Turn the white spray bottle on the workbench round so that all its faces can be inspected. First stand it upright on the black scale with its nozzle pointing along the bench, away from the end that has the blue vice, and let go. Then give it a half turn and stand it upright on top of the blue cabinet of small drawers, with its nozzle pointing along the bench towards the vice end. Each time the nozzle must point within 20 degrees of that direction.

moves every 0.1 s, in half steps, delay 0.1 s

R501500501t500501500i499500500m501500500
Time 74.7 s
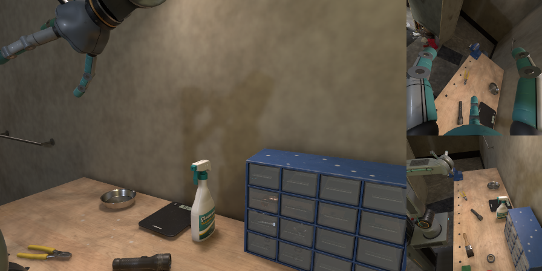C511 R419492382417545532535498594142t500418647i571541647m429541647e423475302

R516508516494502494500t500512500i490494500m510494500
R540522540487508484500
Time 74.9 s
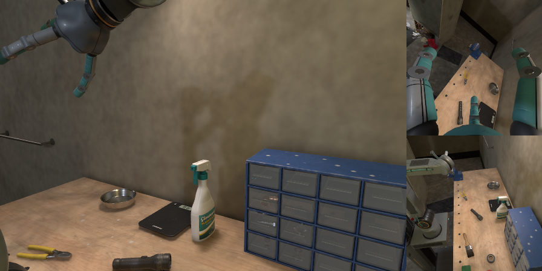C511 R420492383417545532535498594141t500421647i568539647m432539647e423474302

R564538564480512475500t500511499i491495499m509495499
R579548582476516470500t500507499i491495499m509495499
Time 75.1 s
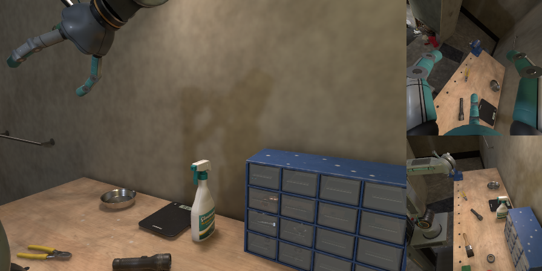C511 R424495387421552532537500593124t500430647i561535647m439535647e426474306

R584554589474518466500t500506500i490495500m510495500
R586558592473520465500t500505500i490494500m510494500
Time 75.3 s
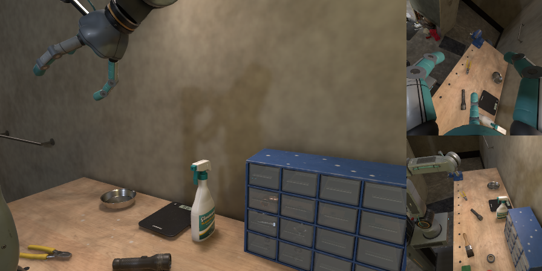C511 R429498392425559531540503591116t500433646i557533646m443533646e429474309

R585560593473520462500t500506500i489494500m511494500
R585562593473522462500t500507500i490494500m510494500
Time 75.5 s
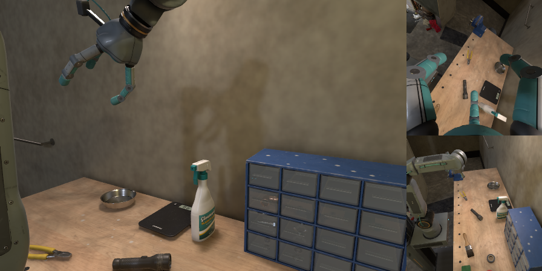C511 R438504401435570529547506588102t500437647i549529647m451529647e436474319

R582564593476522462500t500508500i490494500m510494500
R581566592476524462500t500508500i496497500m504497500
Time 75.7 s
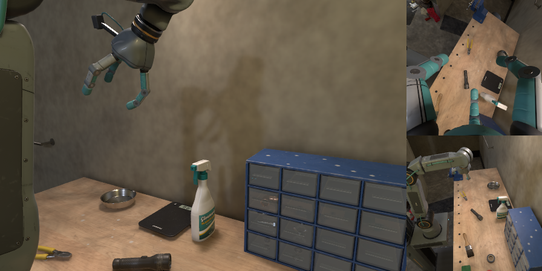C511 R445510409445579527553507585089t500442647i543525647m457525647e440474326

R578568592479524462500t500508500i496498500m504498500
R577570593479524462500t500509500i498499500m502499500
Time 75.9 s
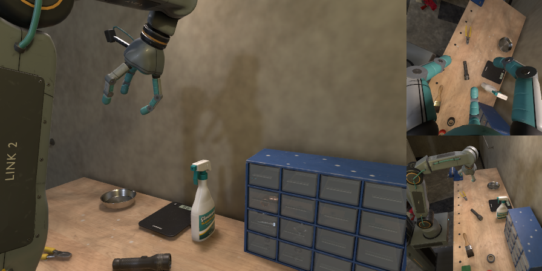C511 R452516416455586525559507581083t500447646i541524647m459524647e443476333

R575572592479524462500t500498500
R574574590480526460500t500508499i485491497m515491497
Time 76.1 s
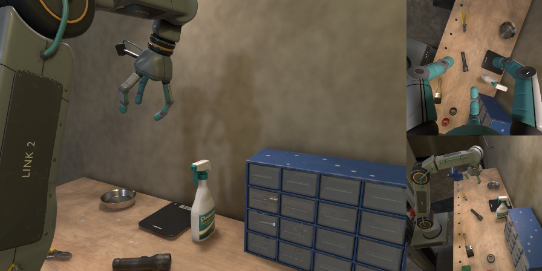C511 R458522424466591522564506576078t500451647i540523647m460523647e446478341

R572578589483526460500t500501500i499499500m501499500
R569580589483526460500t500516498i485491497m515491497
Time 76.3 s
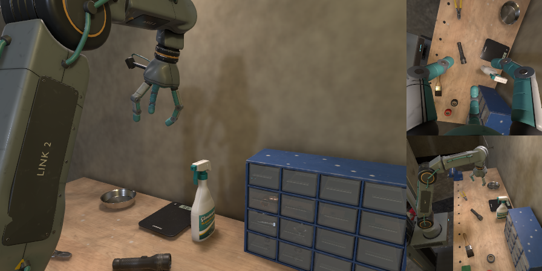C511 R464528431478596518570503571065t500453646i533519645m467519645e447481348

R568582588484526459500t500501500i507504501m493504501
R568584588486528460500
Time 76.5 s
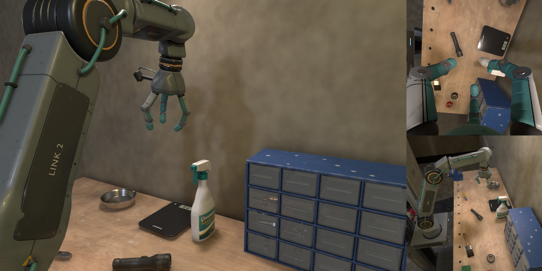C511 R470535438489598515575498566057t500460646i530517645m470517645e449485356

R567584583487528459500t500495501
R568586582490528459500
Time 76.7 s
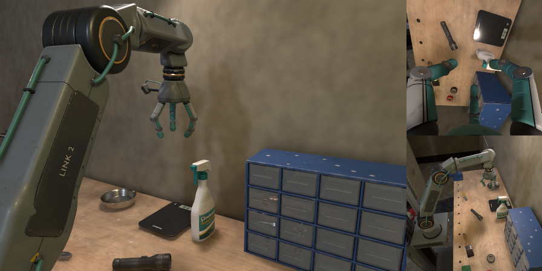C511 R474540443498599512578494562070t500456646i537521646m463521646e449487360

R564584578490526459500
R557582571493524462500
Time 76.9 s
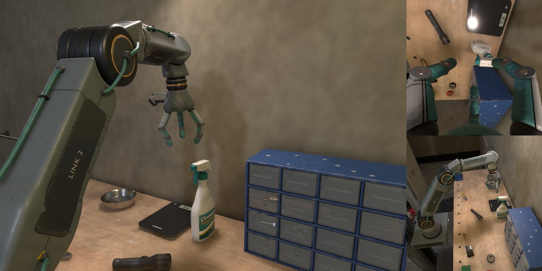C511 R482549452513599507582485555074t500455646i539523646m461523646e450495372

R548570559494520466500
R540556545497516472500
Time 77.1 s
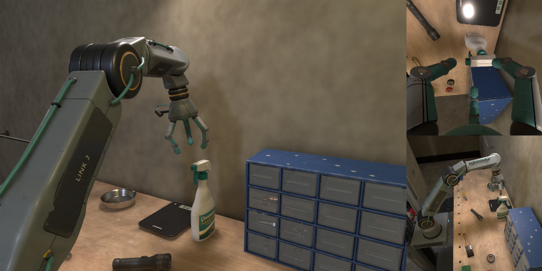C511 R485554456521598505584480551074t500455646i539523646m461523646e451498376

R527536530499510482500
R516520516
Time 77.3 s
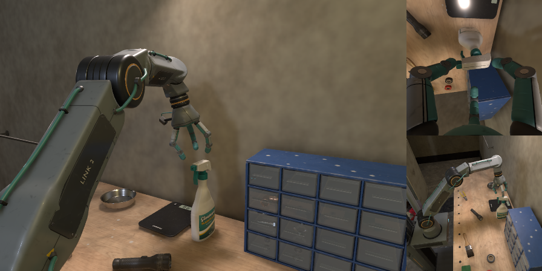C511 R488558460528596503584474547074t500455646i539523646m461523646e451502381

hold
R501500499
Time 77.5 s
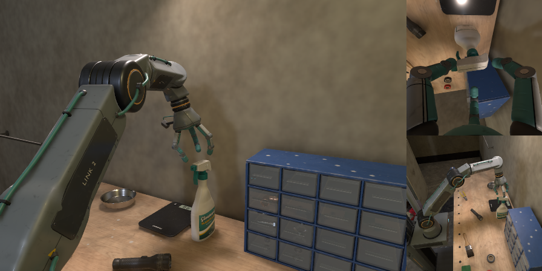C511 R490560461531595502584472546074t500455646i539523646m461523646e451505384

hold
hold
hold
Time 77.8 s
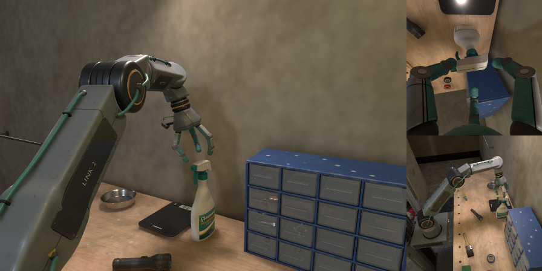C511 R490560461531595502584471546074t500455646i539523646m461523646e451505383

hold
R501496496
hold
R501496496
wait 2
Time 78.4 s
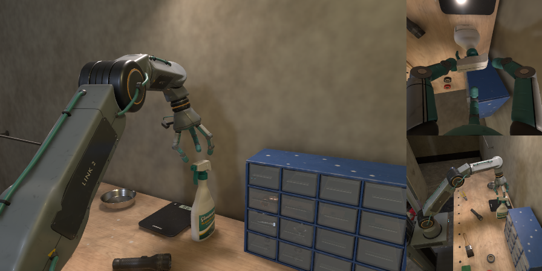C511 R490560461531595502584471546074t500455646i539523646m461523646e451505383

R501526499
R504556501501500499500
R508584503
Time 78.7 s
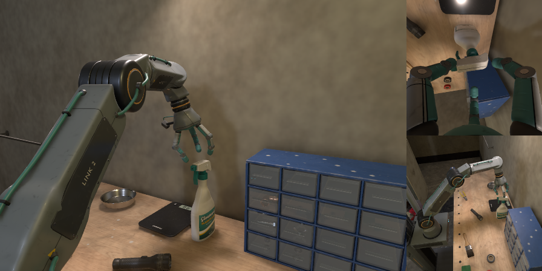C511 R490561461531595502584471546074t500455646i539523646m461523646e451505383

R513596501
R514590500t500507499i492495499m508495499
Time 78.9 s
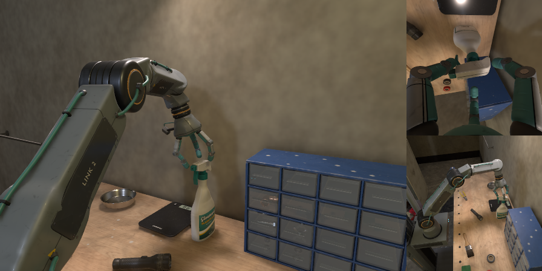C511 R490569461532595503584471546074t500455646i539523646m461523646e451505384

R514580497503500500500t500505500i496498500m504498500
R513562496t500505500i496498500m504498500
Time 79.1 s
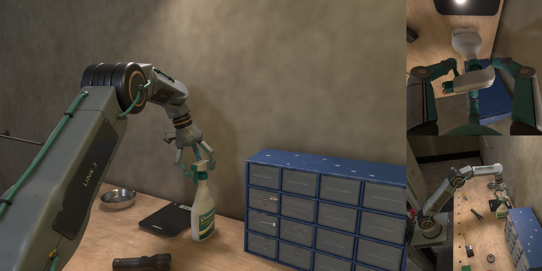C511 R492577462532595503584471546068t500458646i536521646m464521646e452506385

R513546496t500507499i492495499m508495499
R508528497t500500501i499500500m501500500
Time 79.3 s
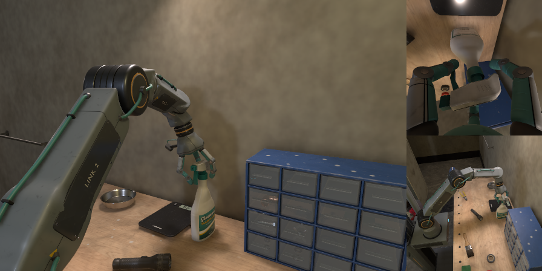C511 R492581462532595503584470546064t500460646i535520646m465520646e452507385

Rt500499500
Rt500497501i503502501m497502501
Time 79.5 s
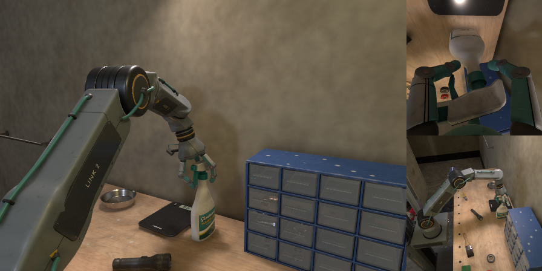C511 R493584461532595503584470546056t500463646i531518646m469518646e453507385

R500498497t500505500i497498501m503498501
Rt500505500
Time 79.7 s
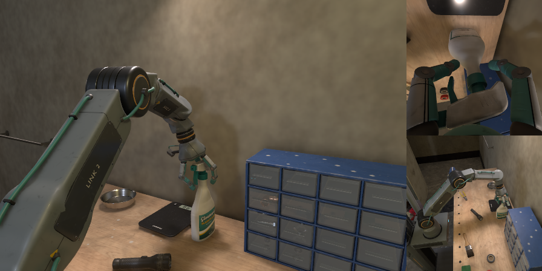C511 R493585461532595504584470546061t500461646i533519646m467519646e453507385

Rt500505500
Rt500505500i495497500m505497500
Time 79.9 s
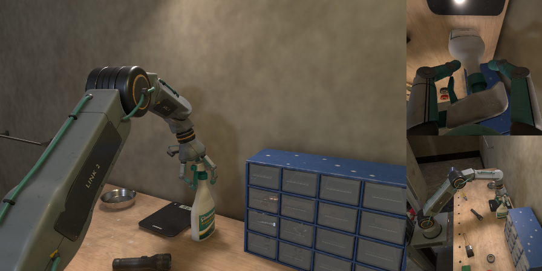C511 R493585461532595504584470546054t500465647i530518647m470518647e453507385

Rt500505500i495497500m505497500
Rt500505500i495497500m505497500
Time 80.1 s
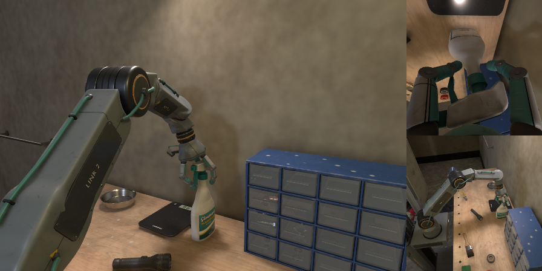C511 R493585461532595504584470546049t500468647i528516647m472516647e453507385

Rt500505500i495497500m505497500
Rt500505500i495497500m505497500
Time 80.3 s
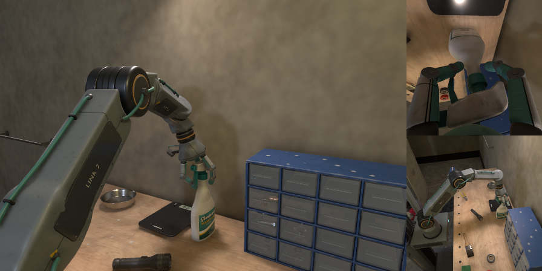C511 R493585461532595504584470546042t500471647i525515647m475515647e453507385

Rt500505500i495497500m505497500
Rt500505500i495497500m505497500
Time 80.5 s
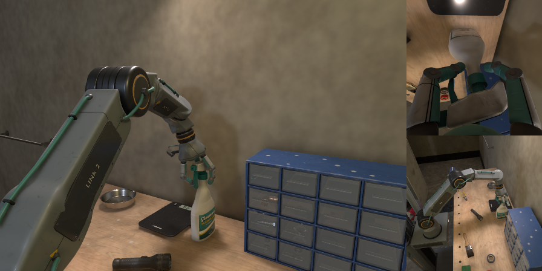C511 R493585461532595504584470546037t500473647i523513647m477513647e453507385

Rt500505500i495497500m505497500
Rt500505500i495497500m505497500
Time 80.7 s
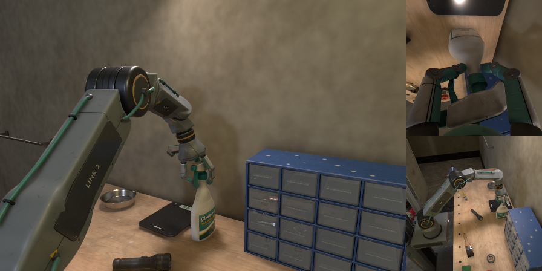C511 R493585461532595504584470546031t500476647i520512647m480512647e453507385

Rt500500499i497498500m505497500
Rt500502499i497498499m502499499
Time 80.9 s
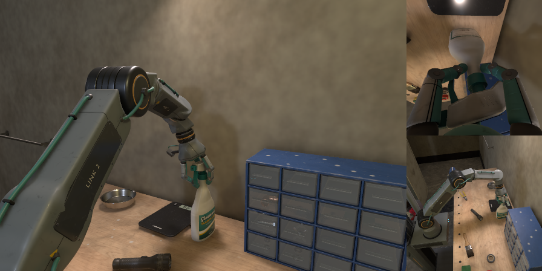C511 R493584461532595504584470546027t500477647i518511648m482510648e453507385

Rt500511495i487492493m512493493
Rt500520491i476487485m522487485
Rt500525487i470483479m528484480
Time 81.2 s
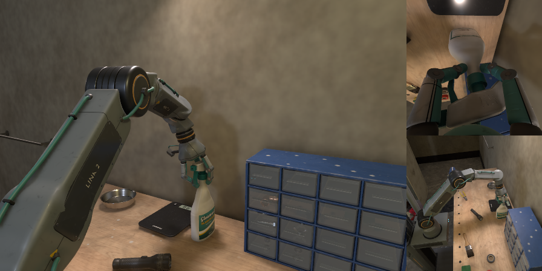C511 R493585461532595504584470546026t500477647i518510647m483510647e453507385

hold
Rt500523488i472483480
hold
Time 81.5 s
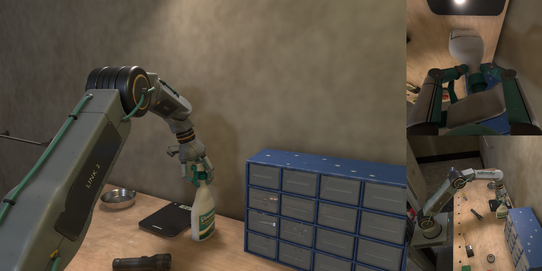C511 R493585461531595504584471546023t500479646i517510646m484510646e453507385

Ri472482480
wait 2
R500486497
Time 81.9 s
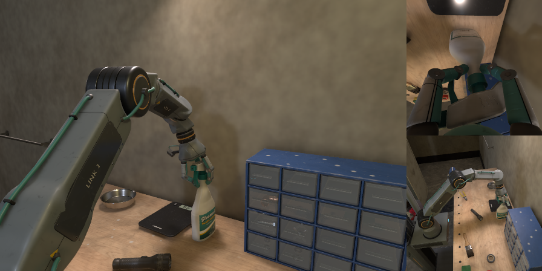C511 R493585461531595504584470546023t500479646i517510646m484510646e453507385

R500474497
R500456497
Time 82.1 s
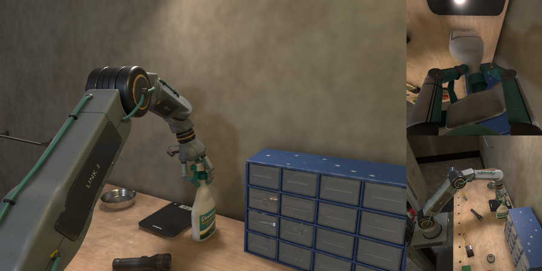C511 R493585461531595503584471546023t500479646i517510646m484509646e453507385

R500436497
R499422496
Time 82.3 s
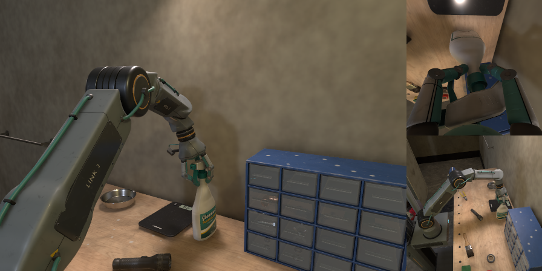C511 R493583462531595503584471546023t500479646i517510647m485509646e453507385

R499422496
R499442496
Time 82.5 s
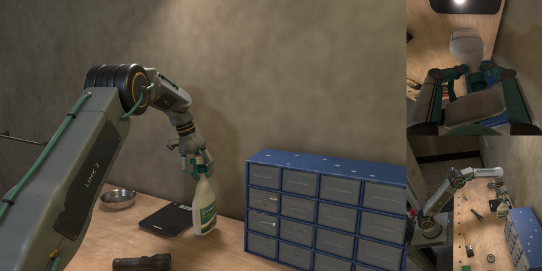C511 R494577462532595504584470546023t500479646i517510646m485509646e452506384

hold
hold
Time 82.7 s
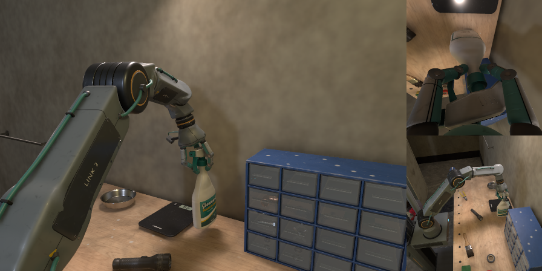C511 R493572461531595504584470546023t500479646i517510646m485509646e452505383

hold
hold
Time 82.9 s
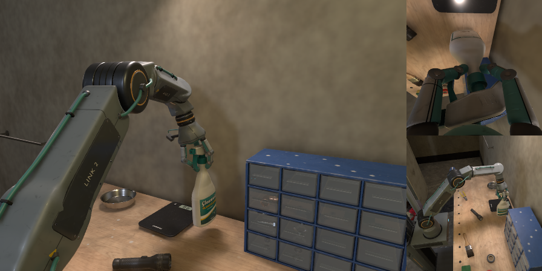C511 R493571461532595504584470546023t500479646i517510646m485509646e452505383

R486486503500486500500
R472482509500474500500
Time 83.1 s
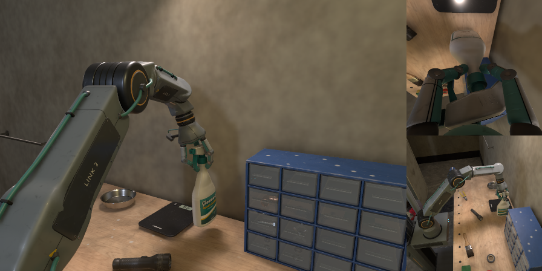C511 R493571461532595504584470546023t500479646i517510646m485509646e452505383

R459478513500460500500
R452480514500454500500
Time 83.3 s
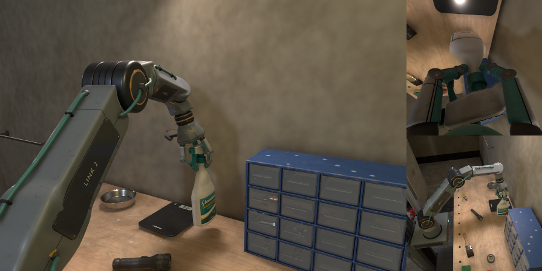C511 R492570462531595505581471551023t500479646i517509647m485509646e451505383

R451484516501450501500
R451488516501450501500
